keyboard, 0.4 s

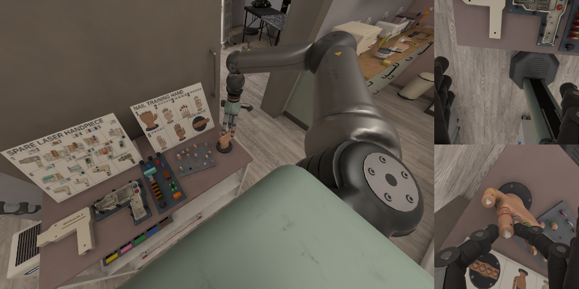R 75 556 559, -1 100 -5, -25 -5 -97, 14, tips 0 -17 144, 23 87 142, 0 15 146, -23 87 142. L -491 355 37, 0 100 0, 82 0 57, 126, tips 0 76 145, 23 -74 147, 0 -74 147, -23 -74 147. Base. Head -35 53. Camera 746, 0 80 60, 100 0 0

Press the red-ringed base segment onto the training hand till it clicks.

R> f11 x14
